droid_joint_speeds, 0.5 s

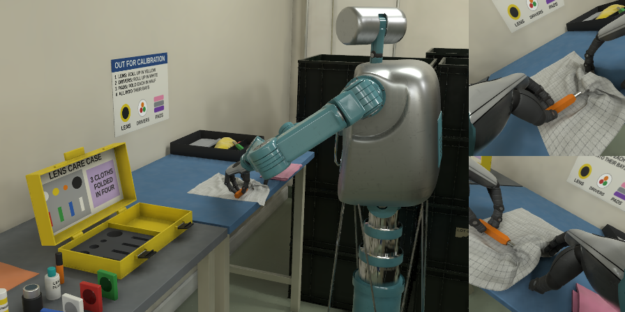R joints 45 37 -67 106 21 -56 71, 495 -84 837, 3 31 -95, 100 7 5, 68, tips 16 5 125, 21 87 126, 4 89 125. L joints 59 36 -82 106 23 -56 83, 495 67 846, 1 -31 -95, -100 7 -3, 11, tips 15 -33 124, 21 -58 126, 4 -60 125. Torso joints 325. Base. Camera -212 1763 1462, 38 -89 -26, -92 -40 1

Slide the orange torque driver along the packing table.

[0.00, 0.00, 0.00, 0.00, 0.00, 0.00, 0.00, 0.29, 0.000, 0.000, 0.000, 0.000, 0.000, 0.000, 0.000, 0.000, 0.000, 0.00, 0.03, 0.01, 0.01, 0.02, 0.02, -0.02, 1.00, -0.002, 0.005, 0.001, 0.001, -0.003, 0.000, -0.001, -0.001, 0.000, 0.000, 0.000, 0.000, 0.000]
